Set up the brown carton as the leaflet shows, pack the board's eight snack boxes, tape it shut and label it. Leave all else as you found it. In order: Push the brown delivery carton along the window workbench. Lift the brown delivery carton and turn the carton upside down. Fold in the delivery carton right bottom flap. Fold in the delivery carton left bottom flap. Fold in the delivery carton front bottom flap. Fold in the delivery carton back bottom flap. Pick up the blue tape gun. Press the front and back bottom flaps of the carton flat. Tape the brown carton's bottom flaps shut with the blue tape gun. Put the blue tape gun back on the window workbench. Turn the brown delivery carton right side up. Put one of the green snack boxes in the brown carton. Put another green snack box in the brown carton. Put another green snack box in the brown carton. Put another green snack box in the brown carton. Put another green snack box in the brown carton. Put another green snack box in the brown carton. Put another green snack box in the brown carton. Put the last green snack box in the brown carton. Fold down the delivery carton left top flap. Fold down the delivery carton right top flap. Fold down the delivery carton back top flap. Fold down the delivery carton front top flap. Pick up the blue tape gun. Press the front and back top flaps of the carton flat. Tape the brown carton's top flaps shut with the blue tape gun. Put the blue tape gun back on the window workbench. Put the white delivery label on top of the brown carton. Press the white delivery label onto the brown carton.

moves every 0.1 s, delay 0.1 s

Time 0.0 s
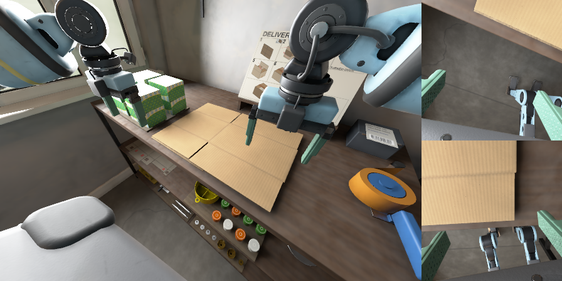C542 R537559305500600500588500453110e590515250 L441559338500600500588500453110e378530301 E528542

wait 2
B499503499
B498506499
B497510498
B496512497
B495515496
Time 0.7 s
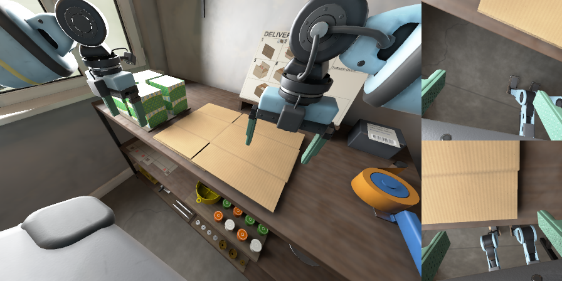C542 R537559305500600500588500453110e590515250 L441559338500600500588500453110e379530301 E528542

B494518496
B494520496
B493523495
B492525495
B491528494
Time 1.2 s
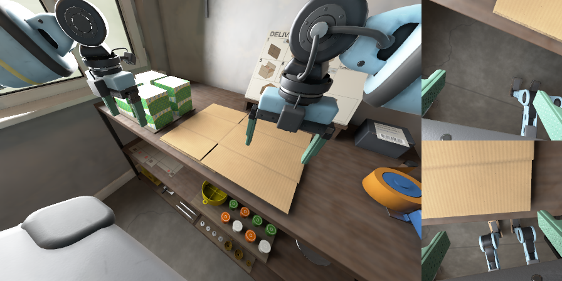C542 R537559305500600500588500453110e591515250 L441559338500600500588500453110e379530301 E528542

B491530493
B490532493
B490533493
B489535492
B489536492
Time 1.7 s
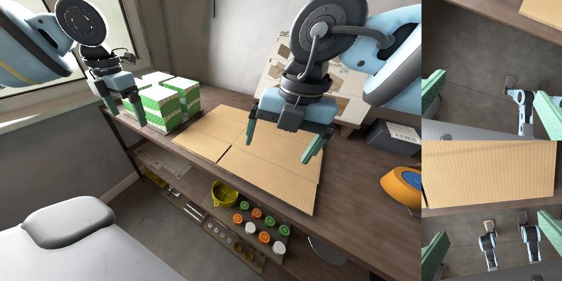C542 R537559305500600500588500453110e591515250 L441559338500600500588500453110e380530301 E528542

B488537492
B488539492
B488540491
B488540491
B487540491
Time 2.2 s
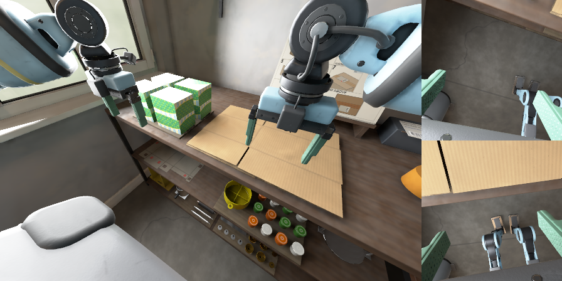C542 R537559305500600500588500453110e592515250 L441559338500600500588500453110e380530301 E528542

B487540491
B487540491
B488539491
B488538492
B488538492
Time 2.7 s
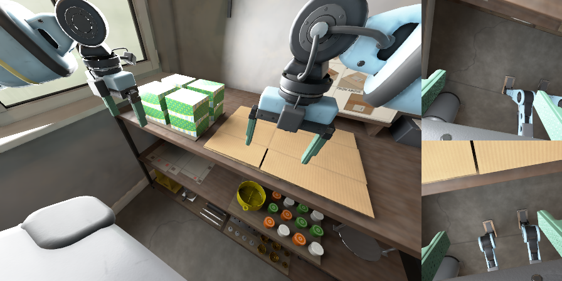C542 R537559305500600500588500453110e592515250 L441559338500600500588500453110e380530301 E528542

B489537492
B489535492
B489534492
B490532493
B491530493
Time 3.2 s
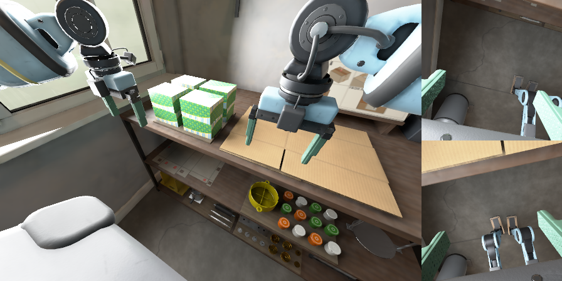C542 R537559305500600500588500453110e591515250 L441559338500600500588500453110e380530301 E528542

B491529494
B492526494
B493524495
B493521495
B494518496
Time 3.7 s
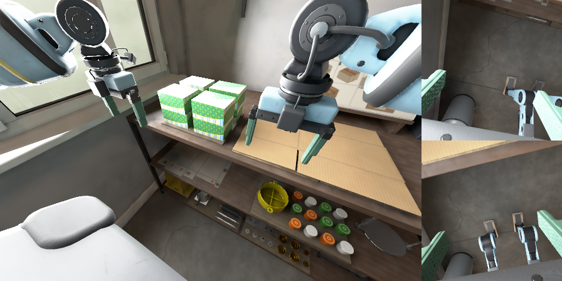C542 R537559305500600500588500453110e591515250 L441559338500600500588500453110e380530301 E528542

B495516497
B496513497
B497510497
B498507498
B499504499
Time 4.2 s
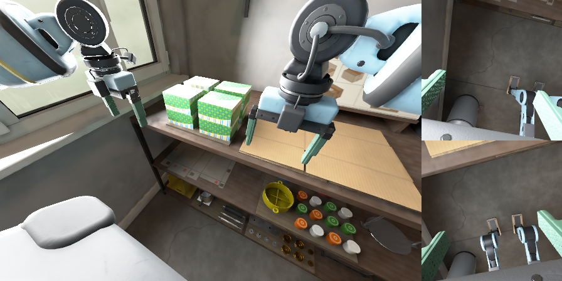C542 R537559305500600500588500453110e590515250 L441559338500600500588500453110e379530301 E528542

hold
hold
hold
E486496
E459488
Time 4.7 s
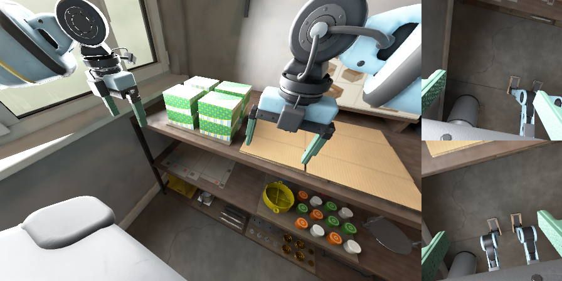C542 R536559305500600500588500453110e589515250 L441559338500600500588500453110e378530301 E528541

E424478
E395470
E379466
E382466
E401472
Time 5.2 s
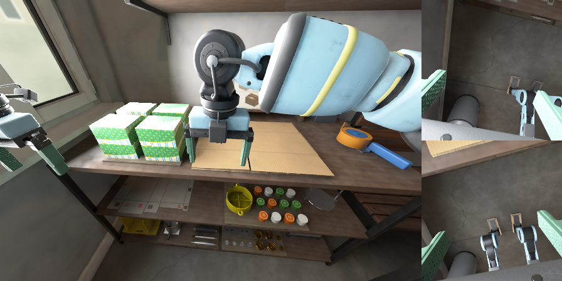C534 R499562312500600500600500497110e571518286 L398562299500600500600500497110e359532239 E502534

E435481
hold
hold
hold
hold
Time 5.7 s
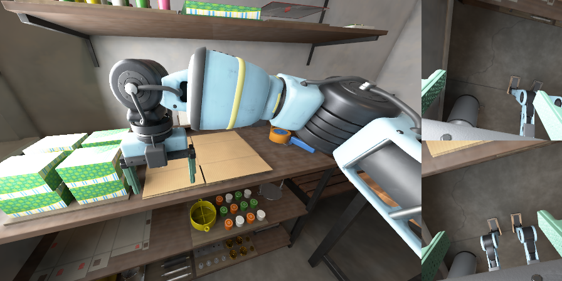C530 R475564308500600500597500526110e551520303 L382564267500600500597500525110e362534197 E485529

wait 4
R498500499499501501500
R496501497498503502500
R494502494496505503500
R492502492495506505500e502502501
R490501491493508506500e503499500
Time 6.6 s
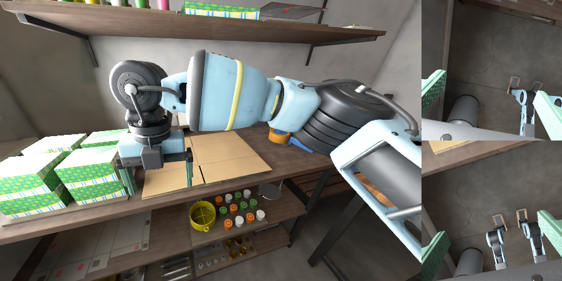C530 R473564306496600496598504521110e551521304 L382564266500600500597500526110e362534197 E485529

R488500489491510507500e503501501
R485500488490512508500e503504502
R483500486488514508500e503505502
R482498485486516509500e503506503
R480495484483518509500e503506503
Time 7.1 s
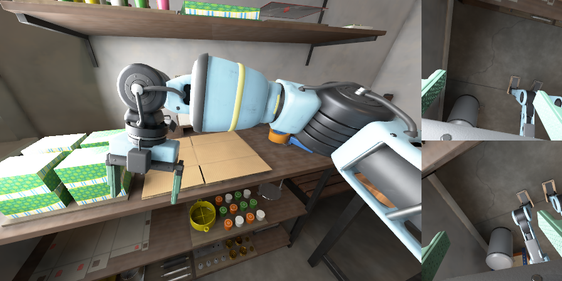C530 R465564299480596480598519497110e552522304 L382564266500600500597500526110e362534197 E485529

R479492484481519509500e505504502
R477489485479521508500e503505502
R476485486476523508500e506508503
R475482487473525508500e507507503
R475479491470526507500e506507503
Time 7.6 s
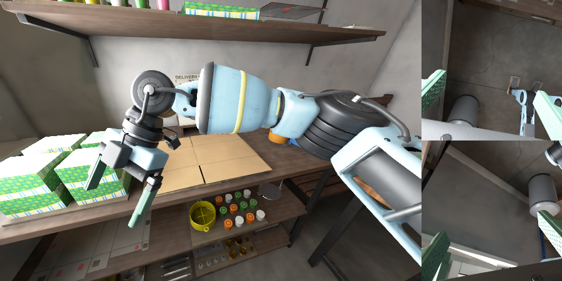C530 R453558291454578459584523451110e554525306 L382564266500600500597500526110e362534197 E485529

R474475495467527505500e505509503
R475472500464528504500e506509503
R476470506461528504500e507509503
R478469514459528503500
R480469521456528502500
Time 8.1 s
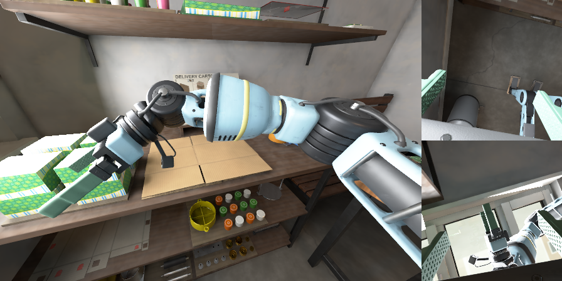C530 R439544291424542450546480413110e557528307 L382563266500600500597500526110e362534197 E485529

R483471528453528501500
R486474536450527501500
R490478544448527502500
R494485551447526502500
R499492556445526502500
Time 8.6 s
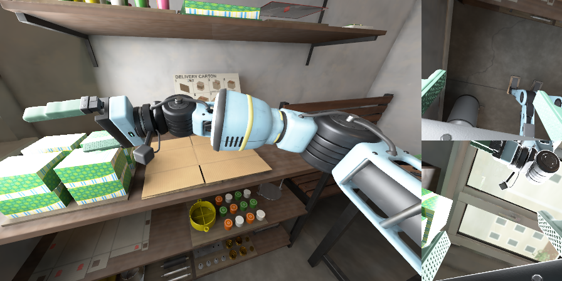C530 R432530310403504476509413452110e560535309 L382563266500600500597500526110e362534197 E485529

R504500559444525503500
R508507557444524504500
R509513550444522505500
R508516539445519507500
R506518528446517508500e497508501
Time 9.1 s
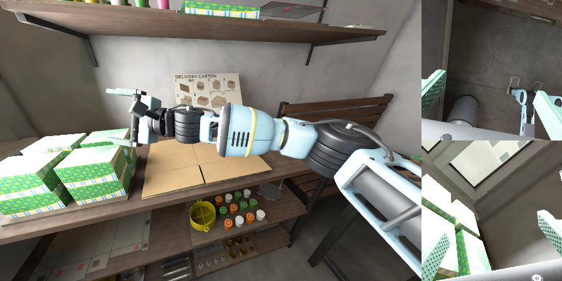C530 R435532339403496522515414549110e563539309 L382563266500600500597500526110e362534197 E485529

R505519521447516508500e496503500
R505519516448516509500e495503500
R507516513449517510500e495502500
R510510510449518511500e496500500
R512505505450519511500e496498500
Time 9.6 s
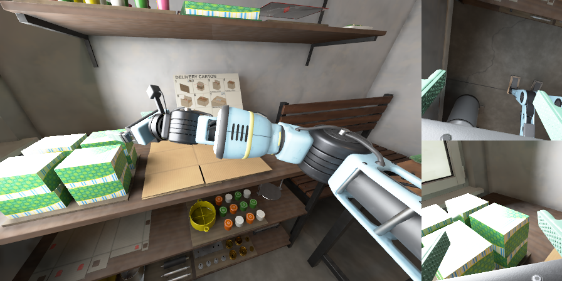C530 R438542349413516547547495588110e562542310 L382564266500600500597500526110e362534197 E485529

R513506499451518510500e496496500
R513506493453517509500e499494499
R513506488454517507500e498495499
R512508482456516505500e498496499
R512509477459515503500
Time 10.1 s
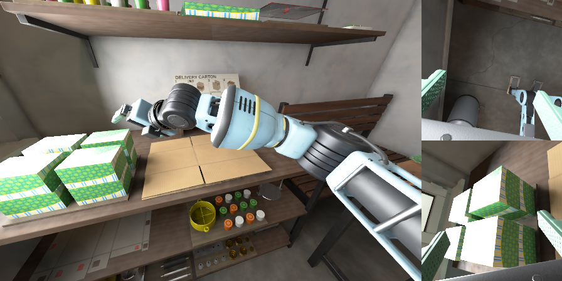C530 R445546346424546546564567538110e561541310 L382564266500600500597500526110e362534197 E485529

R512505473461514502500
R514505471463513500500
R515504472466513498500
R518505477468513496500
R523508486470514495500
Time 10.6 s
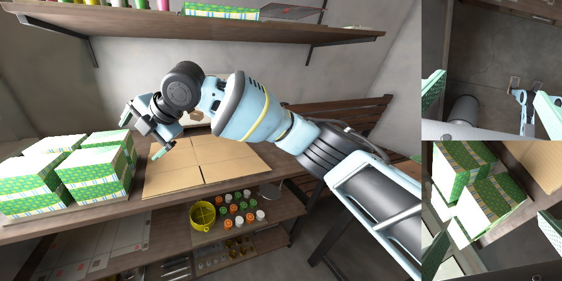C530 R453549331434571524564570470110e560540309 L382564266500600500597500526110e362535197 E485529

R531514501471516495500e508511502
R538521515471519495500e514520502
R543526523473521494500e515520502
R543527524476520494500e516518501
R539526520479517495500e516519500
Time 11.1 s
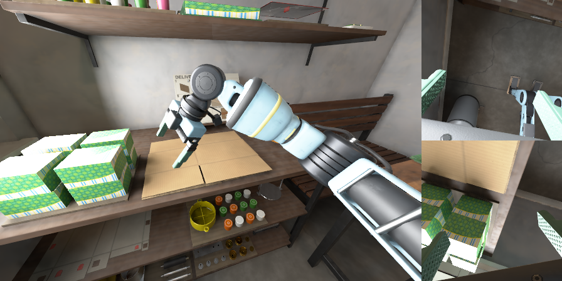C530 R472558336445584503550535421110e565546310 L382564266500600500597500526110e362534197 E485529

R534523515482514495500e513517499
R530520511484512495500e510513499
R525516508487510496500e509510499
R519512506491508497500e508508499
R513509504494505498500e505506499
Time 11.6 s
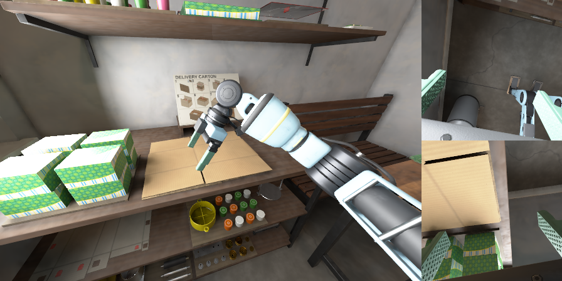C530 R488569343451586489531505405110e572554310 L382564266500600500597500526110e362534197 E485529

R507505502496503499500
R503502501
hold
hold
R492515517 L513505511508508501460
